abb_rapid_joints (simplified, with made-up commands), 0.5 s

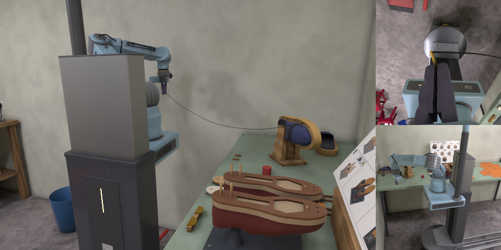R joints -72 58 -96 124 32 93 86, 433 88 1068, 0 1 -100, 27 -96 0, 2. Torso joints 582. Base. Camera -826 -557 1222, 90 36 -24, 37 -93 -2
MoveAbsJ [-71.7,58.3,-96.4,123.9,32.5,92.9,85.8], v10, fine, tool0;
g_MoveTo 1.5;
Set_torso [582.2];
Set_base [0.0,0.0,0.0];

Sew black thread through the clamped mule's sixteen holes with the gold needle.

MoveAbsJ [-54.0,47.9,-90.2,127.8,32.3,78.0,57.2], v300, fine, tool0;
g_MoveTo 0.0;
Set_torso [581.4];
Set_base [-0.1,0.0,0.0];
